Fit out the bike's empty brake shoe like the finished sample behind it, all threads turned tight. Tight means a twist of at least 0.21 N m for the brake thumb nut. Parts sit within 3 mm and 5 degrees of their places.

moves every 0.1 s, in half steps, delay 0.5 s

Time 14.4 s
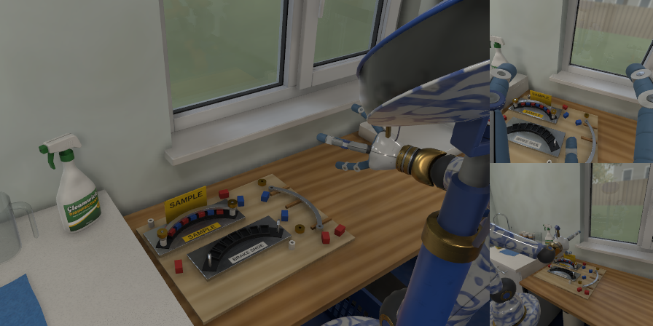C534 R552627467427507568565537566142t500418647i571541647m429541647e585589351

hold
R500496500
R500484500e500484500
R500466500e500466500
R500454500e500458500
R500450500e502460496
R500450500e502460496
R500456500e500458500
R500460500e498458501
R500462500e498458501
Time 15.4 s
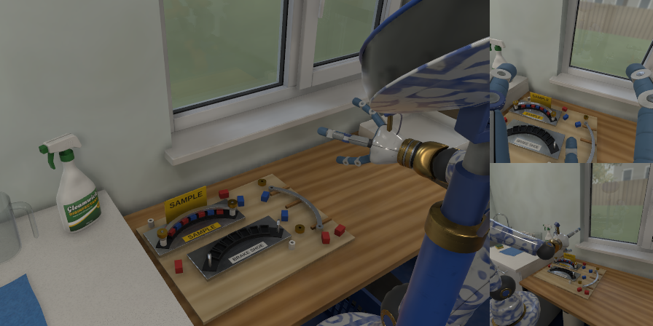C534 R552622467427507568565537566142t500418647i571541647m429541647e585585351

R500458500e500458500
R500460500e501458502
R500470500e500456506
R500486500e498472507
hold
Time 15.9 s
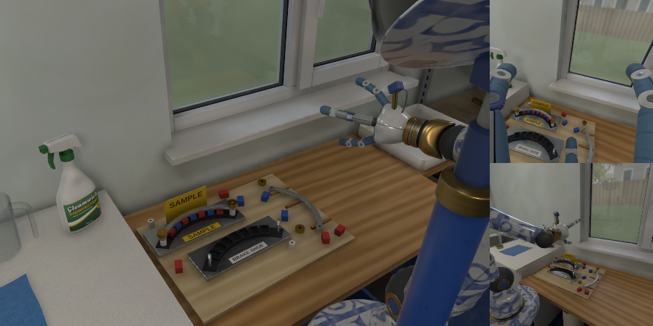C534 R552609467427507568565537566142t500418647i571541647m429541647e585574350

hold
hold
hold
B502501502
B509505512
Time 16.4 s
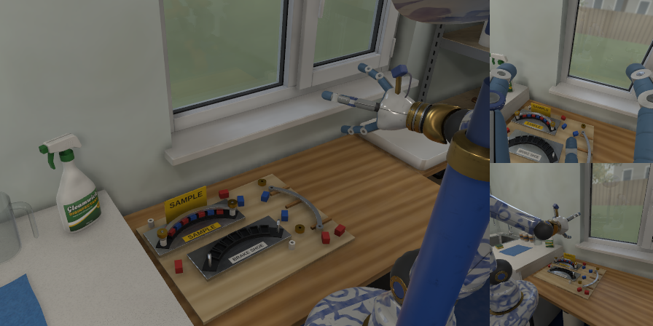C534 R552602467427507568565537566142t500418647i571541647m429541647e585564351

B520512525
B530519537
B535522544
B535522545
B531519539
B522514528
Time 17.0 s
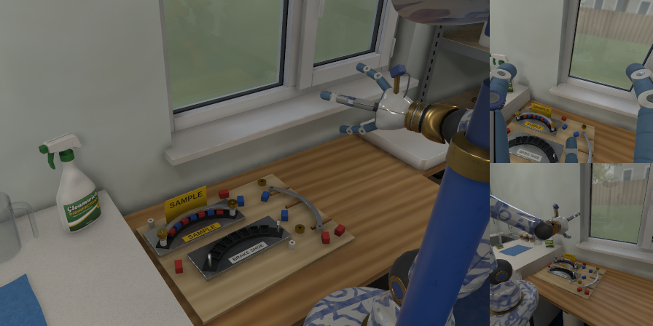C534 R550602467426507567564537567142t500418647i571541647m429541647e584564352

B511507514
hold
hold
hold
hold
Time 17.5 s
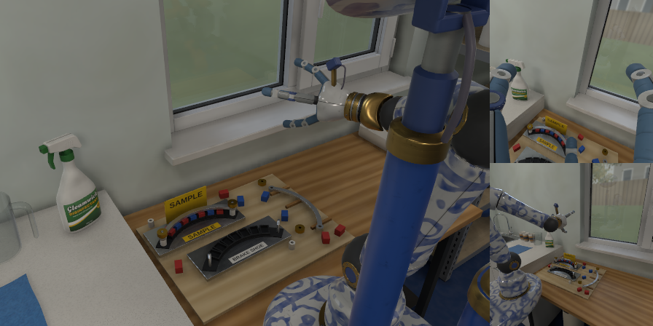C534 R516602473417507555553537576142t500418647i571541647m429541647e568564364

hold
hold
hold
R494508500495498497500
R486520499486496493500
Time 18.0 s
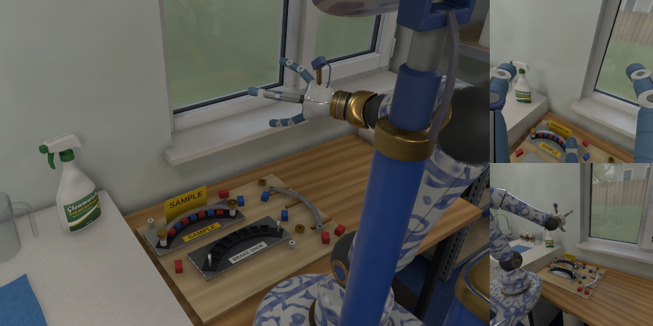C534 R511602473415507553551537577142t500418647i571541647m429541647e565564366

R476538497475494487500
R468554496467492481500
R468568496459494474500
R470578497453498467500
R477584501450504461500
R485582507453510458500
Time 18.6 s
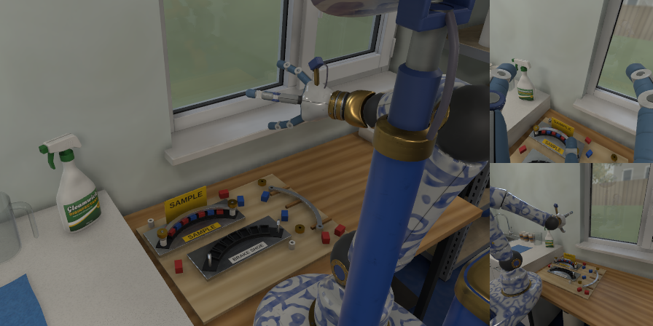C534 R510604473415512551551540576142t500418647i571541647m429541647e565564367

R492578515460518458500
R498568523469524458500
R501554531476528460500
R497542537485528465500
R493530541495528473500
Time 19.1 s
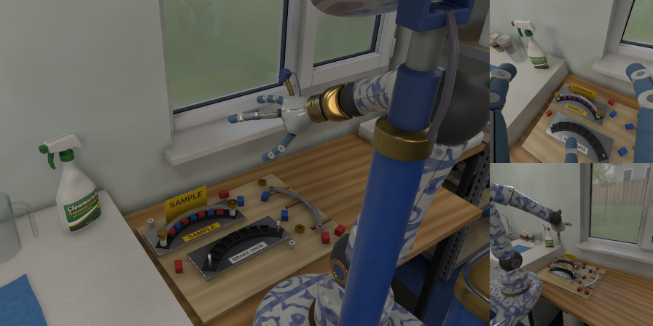C534 R502624472422550537561552559142t500418647i571541647m429541647e558561374

R487518540500526479500
R485510537504522486500
R484506533505516490500
R486502523506512495500
R491500514
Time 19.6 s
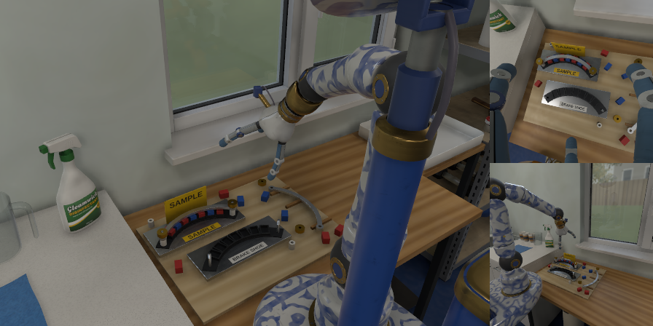C534 R502643479454583531588538530142t500418647i571541647m429541647e549560386

hold
hold
hold
hold
R500504503499502498500t500502500i499499500m501499500
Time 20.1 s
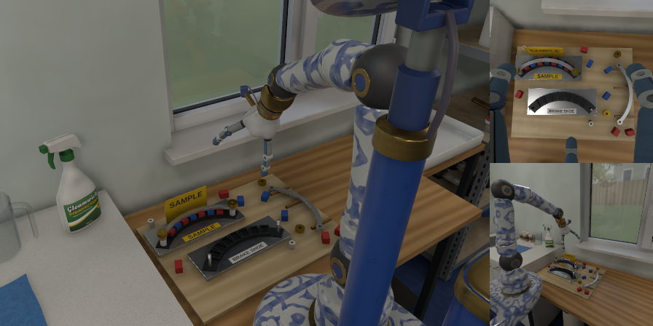C534 R498646489471587540596525514142t500418647i571541647m429541647e545560393

R502508506497504500500t500507500i494497500m506496500
R505514512496506501500t500512500i490494500m510494500
R507518515493508501500t500511500i490495500m510495500
R506522519493510501500t500508500i491495500m509495500
R507526523493512501500t500506500i491495500m509495500
R510532526490514501500t500505500i491494500m509495500
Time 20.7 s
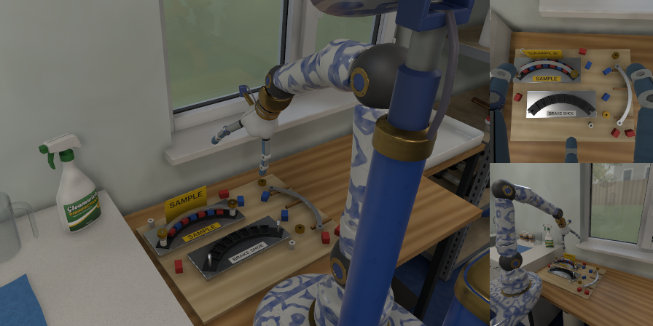C534 R498646489472587541596525513142t500419647i570541647m430541647e544560394

R511538531487516501500t500505500i491495500m509495500
R512542532487518501500t500507500i491495500m509495500
R513542534487518501500t500508500i491495500m509494500
R513542534487518501500t500508500i490494500m510494500
R512544535487520501500t500508500i490494500m510494500
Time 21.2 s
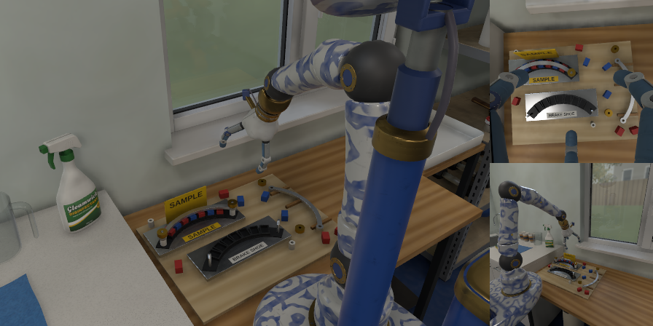C534 R499651494474589538596526503114t500434647i556532647m444532647e542561401

R512544535487520501500t500508500i490494500m510494500e488524556
R513544534487520498500t500508500i489494500m511494500e489526555
R515542535487520498500t500510500i489494500m511494500e484530551
R512544535489520499500t500512499i495497499m505497499
R512544535489520499500t500513499i496497499m505497499
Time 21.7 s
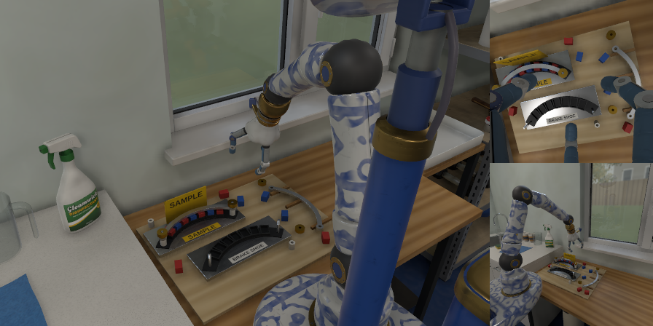C534 R503663502479593530595526485085t500445647i542524647m458524647e536565415

R513542534490520498500t500509500i499499500m501499500
R513542534489520496500t500506498i488493496m512493496
R512544535489520496500t500501500i499499500m501500500
R512546535489520496500t500503499i497498499m503498499
R515544535492520497500t500514496i487492494m513492494
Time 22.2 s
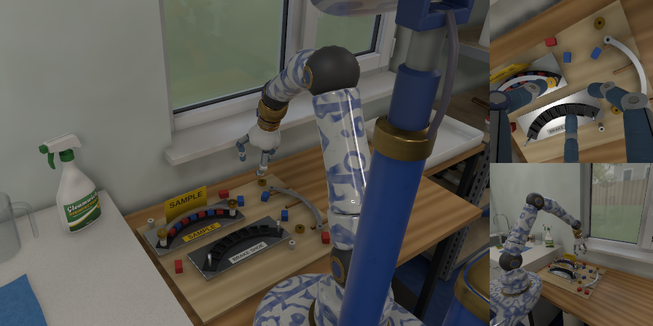C534 R507675512485597522591522464053t500460647i527516647m473516647e532573429

R513544534492520497500t500500501i503502501m497502501
R513542534490520495500t500498502
R513542534490518495500
R512540532492518497500
R511534528493516495500
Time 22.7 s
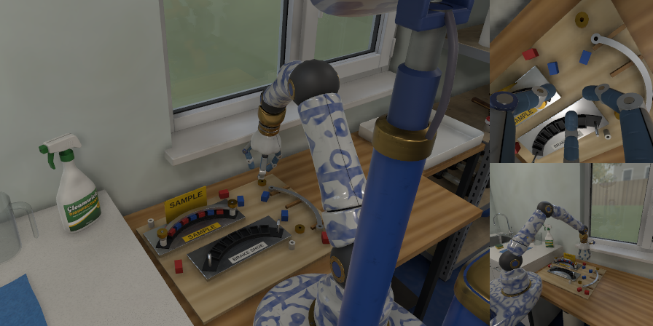C534 R510687521491599513582514445038t500469646i522512645m478512645e527585443

R508530525495514497500
R507524520496512498500
R506520516497510497500
R505514512497508497500
R502510509499506498500
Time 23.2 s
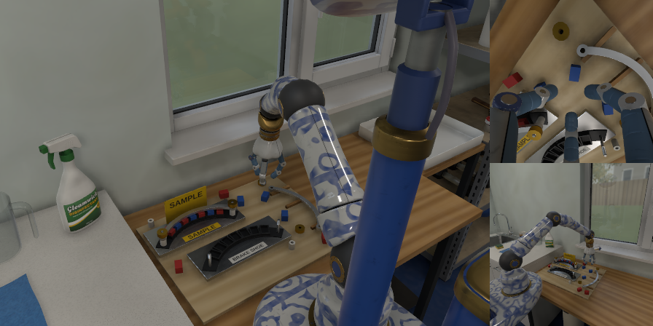C534 R514699529497600505571505430040t500472647i524514646m476514646e524600454

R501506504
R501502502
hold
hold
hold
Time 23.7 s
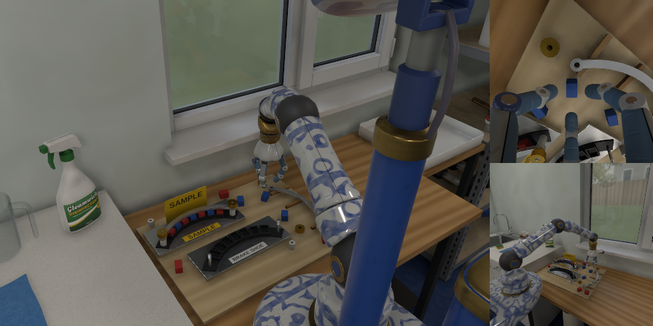C534 R516705534500600500564500423041t500472647i525514646m476514646e523611460

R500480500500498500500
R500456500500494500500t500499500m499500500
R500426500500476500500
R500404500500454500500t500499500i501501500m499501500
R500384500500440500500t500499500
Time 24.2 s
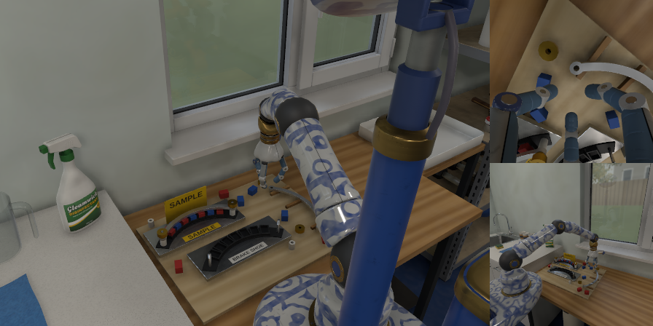C534 R516706535501600500563500422041t500472647i525514646m476514646e524612460

R502376499500436500500t500498500i502501500m499501500
R500382500498436501500t500499500
R502394499498442501500
R500418500500456500500
R500446500500472500500
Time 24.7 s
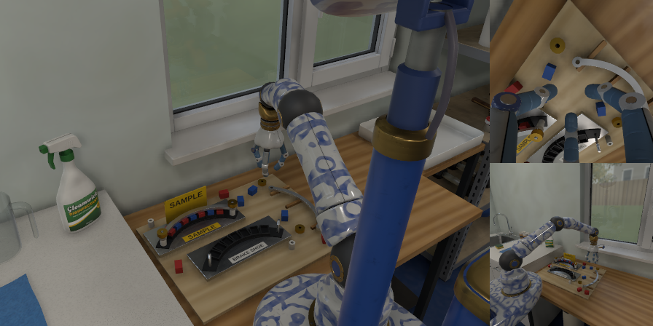C534 R516691535500600500576500435042t500471647i525514646m475514646e525605457

R500474500499486498500
hold
R500500500
hold
R500504500501500502500
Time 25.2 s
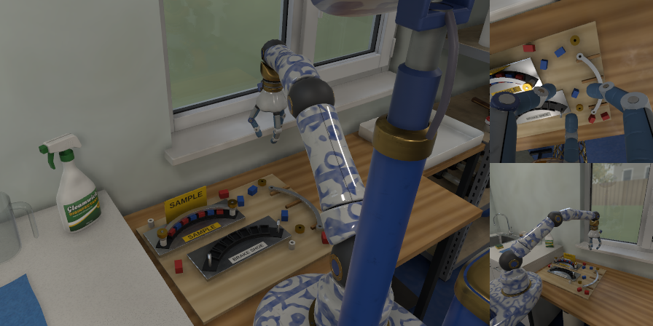C534 R516662535500600501599500483045t500469647i527515646m474515646e529598454

R497520503504506507500
R492538507509514513500
R488566511514524522500
R482592513520534533500
R478612517523540541500e537482494
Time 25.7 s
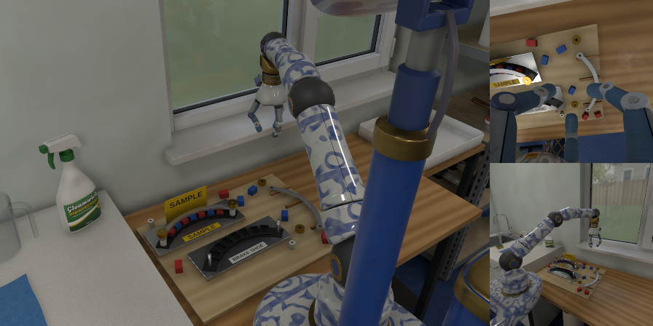C534 R516659535501600500599499489045t500469647i527515646m474515646e530598455

R476620518521540545500
R478616517517538547500
R481604514514536544500
R488578511510528536500
R492552507508518525500
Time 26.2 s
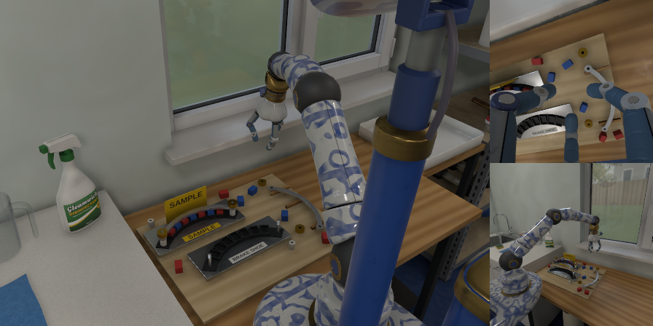C534 R513673538485598511595517474045t500469647i527515646m474515646e532593452

R495526504503508513500
hold
R501500502501500502500
hold
R500500500
